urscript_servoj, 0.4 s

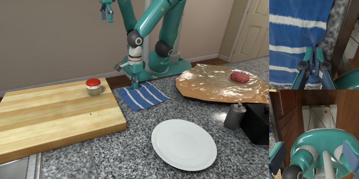R joints -52 31 65 -12 99 52, 364 72 290, 0 0 -100, 0 -100 0, 96. L joints 18 5 131 -29 42 5, 334 336 16, 0 0 -100, 3 -100 0, 2. Torso joints 531. Camera 664 942 420, -40 -75 -53, -88 47 1
servoj([-0.9040, 0.5440, 1.1403, -0.2161, 1.7331, 0.8991]) # right
rq_move(0) # right
servoj([0.3212, 0.0819, 2.2785, -0.5131, 0.7330, 0.0825]) # left
rq_move(249) # left
set_torso([0.531])

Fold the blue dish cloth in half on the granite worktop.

servoj([-0.9059, 0.5447, 1.1389, -0.2162, 1.7342, 0.9007]) # right
servoj([0.3713, 0.0591, 2.2385, -0.4002, 0.7732, -0.0657]) # left
rq_move(254) # left
